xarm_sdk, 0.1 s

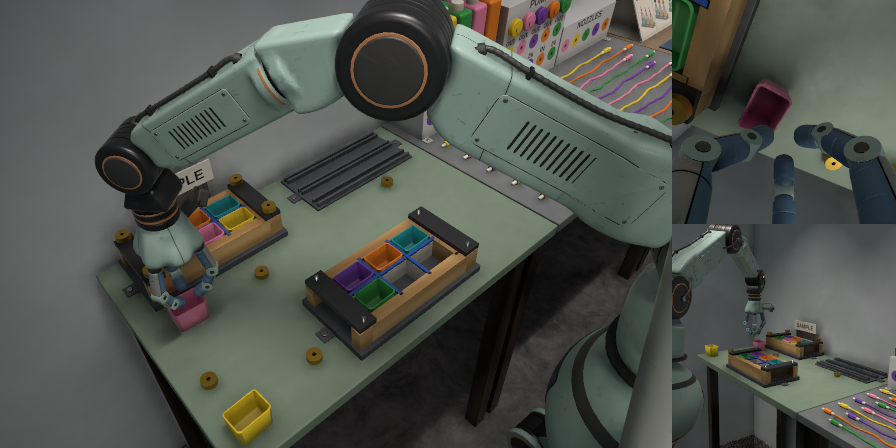R 496 374 872, -1 -1 -100, -100 5 1, 21, tips 0 -18 146, 16 9 146, -16 9 147. Base. Camera -93 534 1496, 59 -46 -67, -65 -76 -5
arm.set_servo_cartesian([496.2, 374.1, 872.5, 179.7, -0.4, -93.0])
arm.set_gripper_position(125)
arm.move_thumb(0.0, -18.4, 146.4)
arm.move_index(15.8, 9.0, 146.3)
arm.move_middle(-16.1, 9.2, 146.7)
base.move(0.0, 0.0, 0.0)

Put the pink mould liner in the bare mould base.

arm.set_servo_cartesian([497.5, 375.2, 867.9, 180.0, -0.1, -92.9])
arm.set_gripper_position(126)
arm.move_thumb(0.0, -18.1, 146.4)
arm.move_index(16.0, 9.4, 146.2)
arm.move_middle(-16.2, 9.4, 146.4)
